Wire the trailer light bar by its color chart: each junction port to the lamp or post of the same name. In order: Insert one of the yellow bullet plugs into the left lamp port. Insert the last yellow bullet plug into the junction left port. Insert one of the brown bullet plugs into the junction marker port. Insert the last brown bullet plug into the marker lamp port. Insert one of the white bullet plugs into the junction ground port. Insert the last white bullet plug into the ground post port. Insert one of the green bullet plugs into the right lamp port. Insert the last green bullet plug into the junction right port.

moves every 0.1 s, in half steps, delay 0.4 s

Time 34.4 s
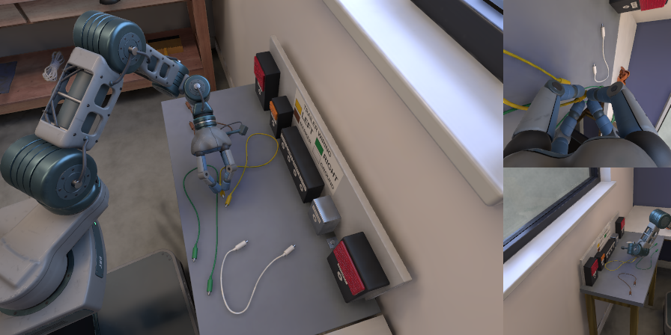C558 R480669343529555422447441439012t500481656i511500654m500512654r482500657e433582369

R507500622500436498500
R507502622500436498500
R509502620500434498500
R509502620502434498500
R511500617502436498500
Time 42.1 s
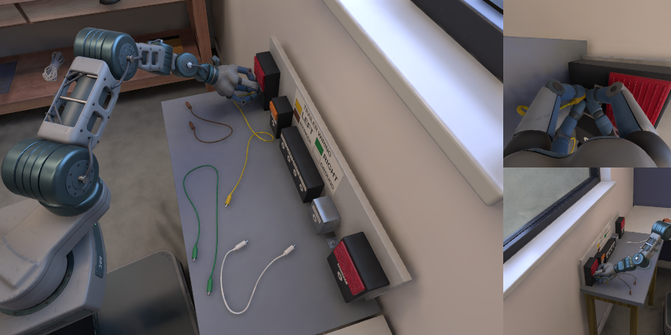C558 R503673438581555522556441442010t500482656i510500653m500510653r483500657e424595377

R508500501i492500496m500492496r516497492
R512498503t501512494i489500494m500489494r519497490
R514498503t501514492i486500491m500486491r522497487
R516500504t501517491i483500489m500483489r525497485
R519502506t501518490i481500487m500481487r528497482
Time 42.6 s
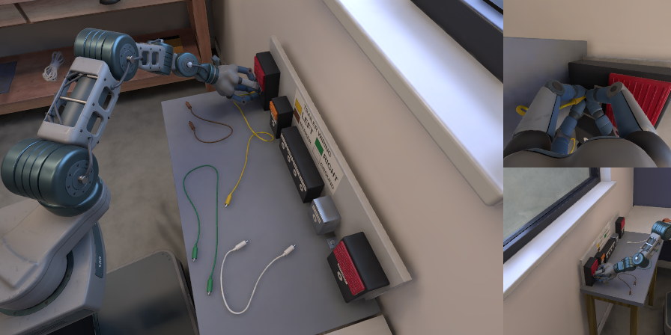C558 R503674438580555522556441442010t500482656i510500653m500510653r482500657e424596377

Rt501520488i478500484m500478484r531497479
R518502502m500479485
R512500501t500520489i479500485r531500479
R508500499
R506500499
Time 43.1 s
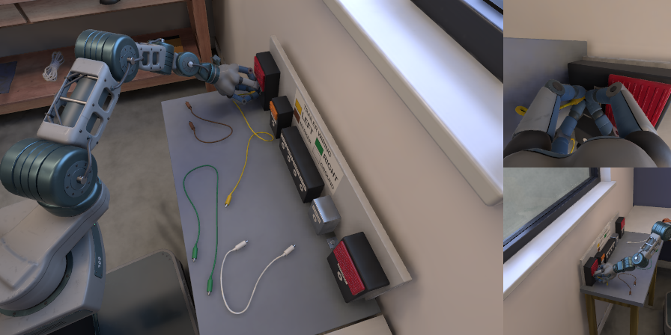C558 R503673439580555522556441442008t500483656i508500652m500509652r483500656e425596378

hold
hold
R508500501501500494500
R508498501503500490500
R508498501505500487500
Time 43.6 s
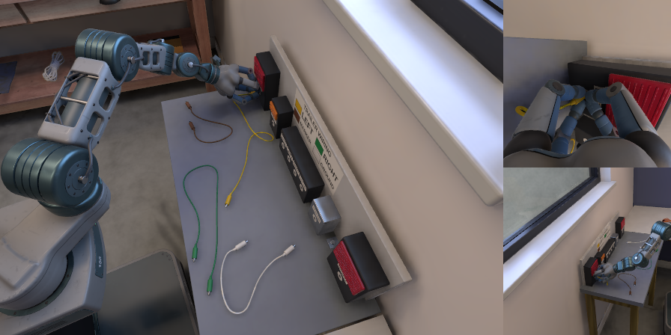C558 R503674439580555522556441442007t500483655i508500652m500509652r483500656e425596377

R510498501505500487500
R512498501503500488500
R514498503503500490500
R516496502503502492500
R518496502503502494500
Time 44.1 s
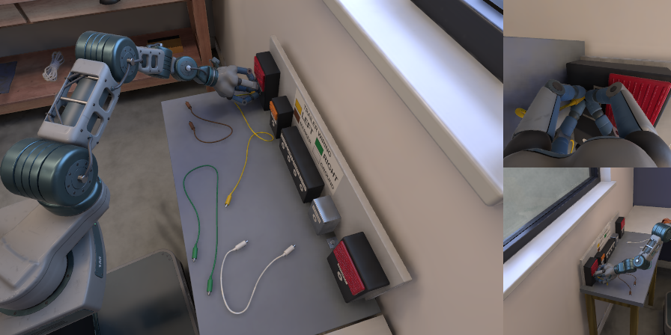C558 R503674439584550523553439441007t500483655i508500652m500509652r483500656e424598378

R520498504504500496500
R523498506
hold
hold
R516498504
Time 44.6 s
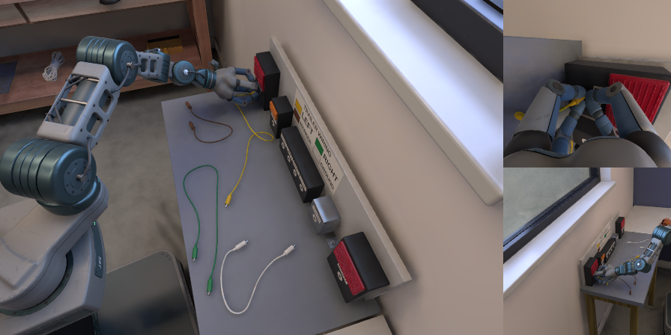C558 R503674439586544523549436441007t500483655i508500652m500509652r483500656e422601380

R512498503
hold
hold
R514498501503500492500
R512498501505500486500
R512500501506502481500
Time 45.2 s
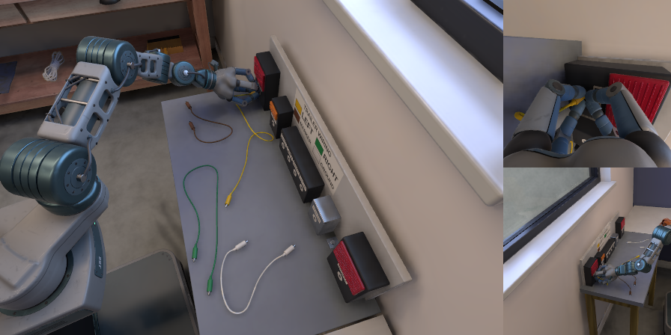C558 R503674439587544524549436440007t500483655i508500652m500509652r483500656e422601380

R512500501508502481500
R512500501506500481500
R514500501506500479500
R516502501506500481500
R514506501505500486500
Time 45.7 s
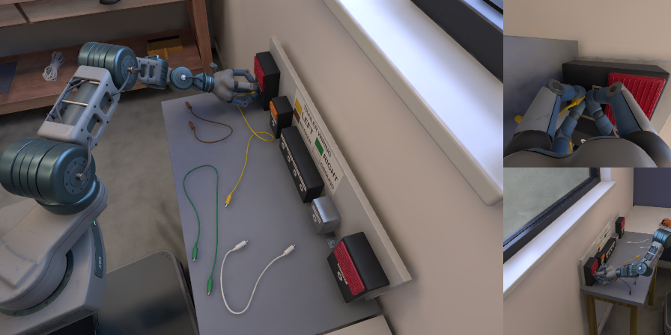C558 R503674439590535524543434439007t500483655i508500652m500509652r483500656e420605381

R514504501503500492500
R514506503502500496500
R516504502
R514504501500500502500
R510504499500500504500
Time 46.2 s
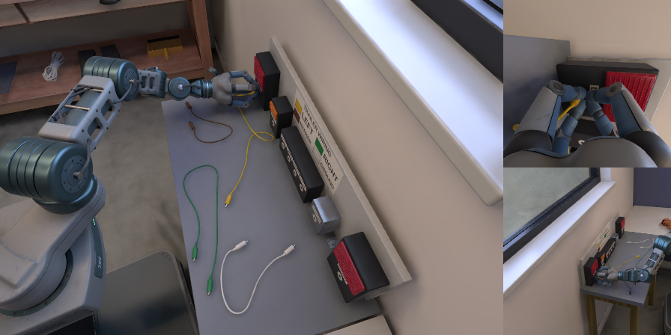C558 R503673439594521526533431436005t500485655i508500652m500509652r485500655e418615382

R506504497500500504500
hold
hold
R504500498t500517490r528500481
R502496498t500511494i487500492m500487492r520500488
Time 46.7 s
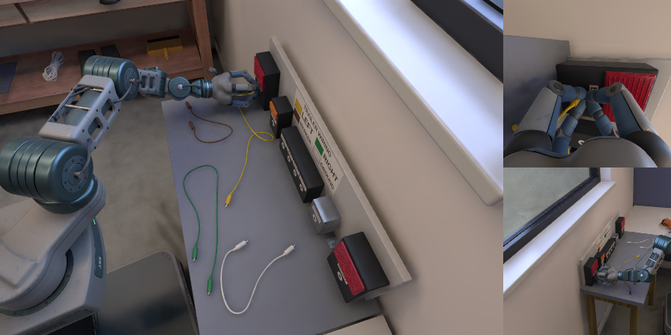C558 R504673439594522526534431436005t500485654i508500652m500509652r485500655e418615382

R500492498t500499500i503500501m500503501r504500498
R498492496t500488504i515500505m500514505r487500504
R494492497t500488504i515500505m500514505r486500505
R492494497498500502500i513500505m500512505
R492496499495498513500i510500503m500510503
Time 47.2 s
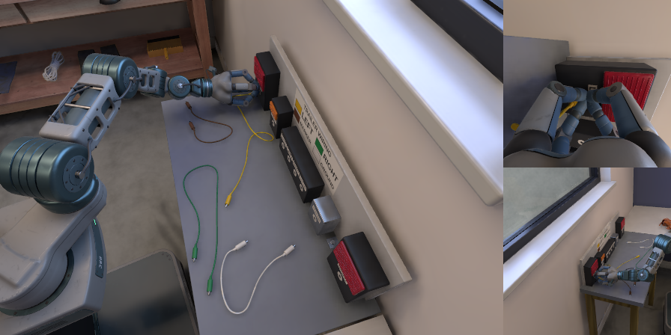C558 R503672439594523526534431436003t500488653i509500652m500510652r490500653e418613382

R492494497494496525500i508500502m500508502
R489498495493498529500i507500502m500507502
R487502495491500531500i506500502r499500500
R486508497491500529500m500504501
R492512497492500523500i499500500m500499500
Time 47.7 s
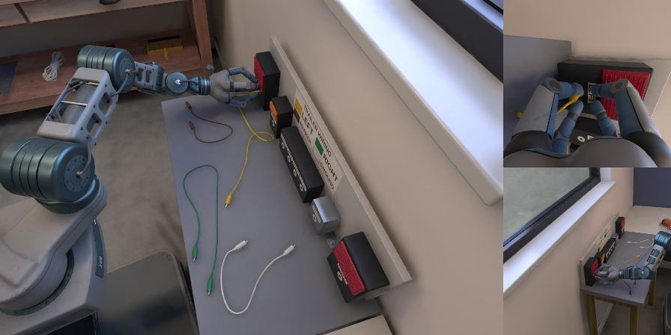C558 R501671438592529526539432438028t500476657i523500657m500523657r477500658e418608382

R498510496495500514500i496500499m500497499
R498506500499500508500m500496499
hold
R500500500500500502500
hold
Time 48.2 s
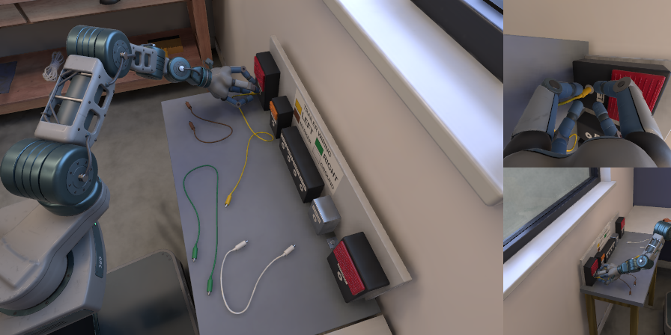C558 R498673437582552524555439443033t500476657i528500659m500528658r476500658e421594378

hold
R500502500t500505500i494500500m500494500r505500500
R498504500t500510500
Rt500505500i494500500m500494500r505500500
Rt500505500i494500500m500494500r506500500
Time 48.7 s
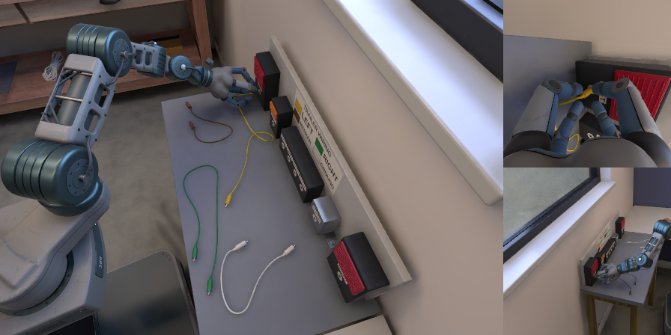C558 R498674437580554524557441443030t500476657i525500658m500525658r476500658e422593377

Rt500501500i497500500m500497500r503500500
R502500500t500505498i492500496m500493496r507500496
R504500500t500511495i485500492m500485492r515500492
R508500501t500506497i492500496m500492496r508500496
R510498501t500503499i498500499m500498499r505500498
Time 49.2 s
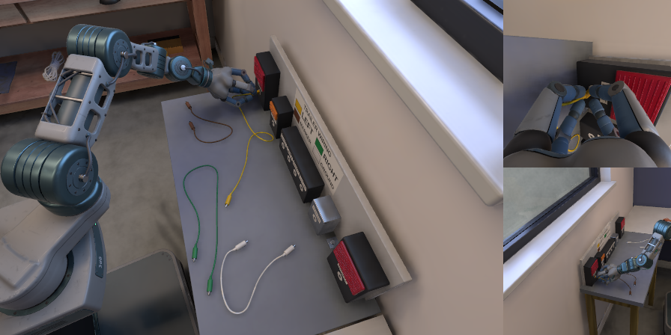C558 R498674437580554524557441443015t500484657i517500658m500517658r482500658e422593377

R514498501t500504499i497500499m500497499r506500498
R518500502t500505498i495500498m500496498r508500497
R518500502t500506497i494500497m500494497r510500495
R516498502t500507497i493500497m500493497
R518498502t500507497i494500497m500494497r511500495
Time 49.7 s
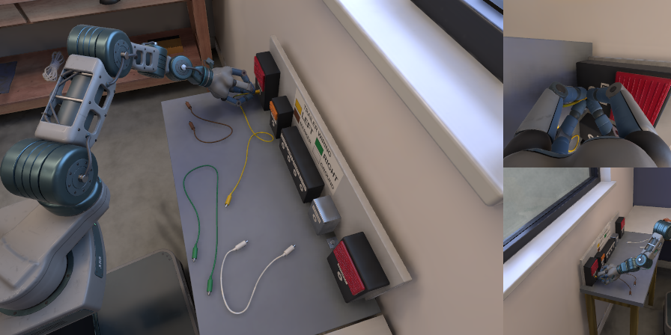C558 R498674437580555524557441443006t500487656i511500655m500511655r485500656e422594377

R520498500
R518496500i495500497
R512496497t500506497i496500497m500495497r510500495
R506498495
R506498497i496500498m500496498
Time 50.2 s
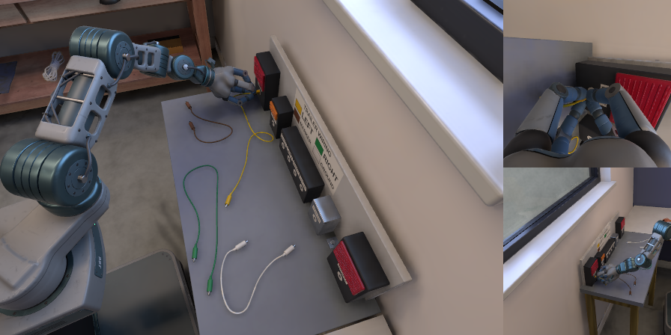C558 R499675438580555524558441444004t500487656i509500655m500510654r485500656e423594377

R504498500m500495498
hold
R506498497
hold
Ri495500497
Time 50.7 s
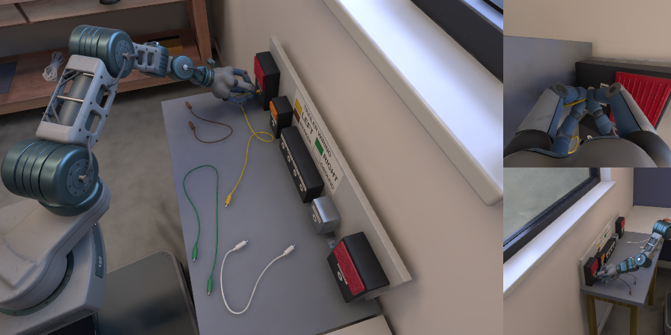C558 R499675437580555524557441443005t500487656i510500654m500510655r485500656e423594377

R504498498t500502499i499500499m500499499r506500497
R500498496t500494500i508500501m500507501r497500499
Rt500489501i513500503m500513502r492500501
R498496498t500490501i512500502m500512502r491500501
R490486497
R481474494
R475460486498504504500r499500500
R474454474497512508500
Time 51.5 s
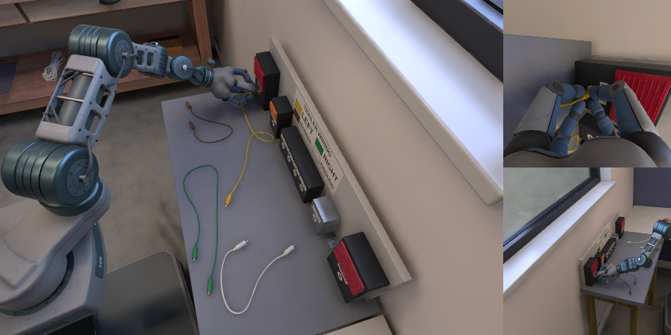C558 R499674437580554524557441443021t500479657i519500657m500519656r480500657e423593377

R477460452498530518500
R483470425496550526500
R490484396499570530500
R493494378501584528500
R494500368502590518500
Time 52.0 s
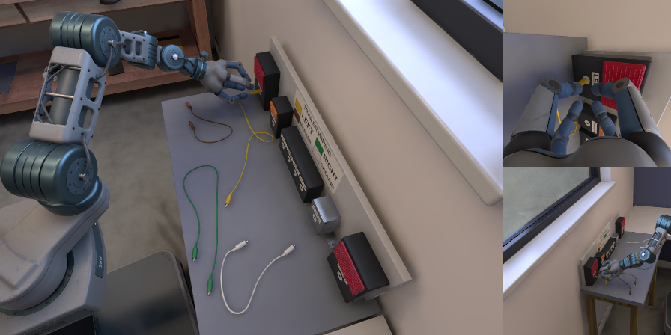C558 R493666432579558518556443440030t500475658i524500657m500524657r475500657e419585375

R492502366501592508500
R491502364500594502500
R491504364500594500500
R491514364498592500500
R491526364498590500500
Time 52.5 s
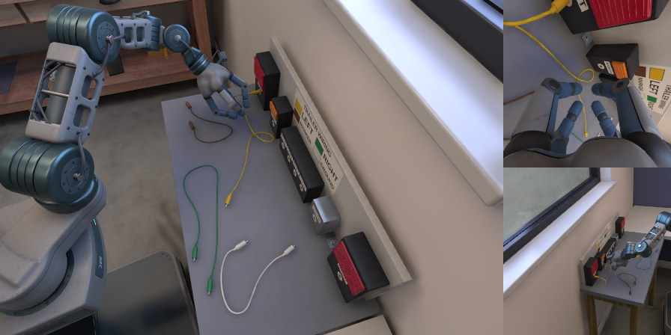C558 R490663401560574470515453413030t500475658i524500657m500524657r475500657e421581373

R490538374498584500500
R488544389498572502500
R488542417500548500500e539488470
R487534445500528500500
R487522471
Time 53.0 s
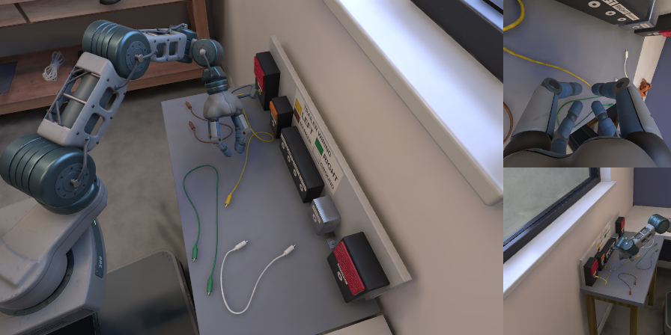C558 R486667365518575436446453430030t500475658i524500657m500524657r475500657e433589372

R493514487500504500500
R497506494
hold
hold
hold
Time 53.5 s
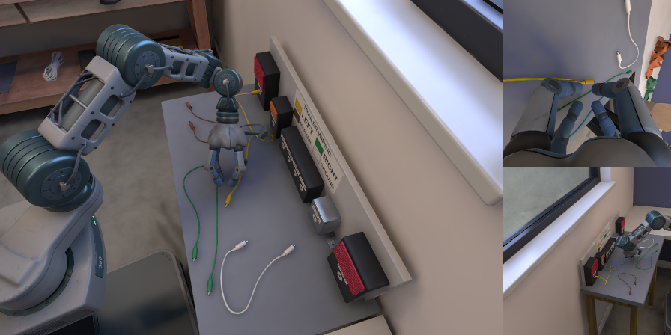C558 R482676349496574433426453452030t500475658i524500657m500524657r475500657e442588366

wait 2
R504504478494500501500
R508510455488498501500
R509516451486498501500
R504520459488500501500
R502522478
